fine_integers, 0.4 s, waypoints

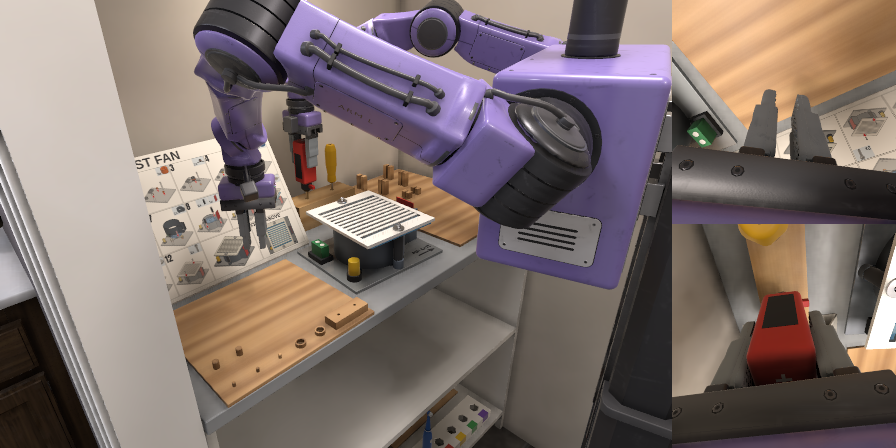R 659 -156 175, 1 2 -100, -98 22 0, 47. L 534 173 133, 0 1 -100, 80 60 1, 18. Base. Camera -16 702 522, 51 -74 -44, -84 -55 -5
65914,-15564,17550,-19488,24426,113,4737,53394,17277,13309,14134,28052,95,1781,0,0,0

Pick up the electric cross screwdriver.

65913,-15644,18730,-19480,24422,110,3729,53392,17246,13292,14136,28053,95,1781,-3,-1,3
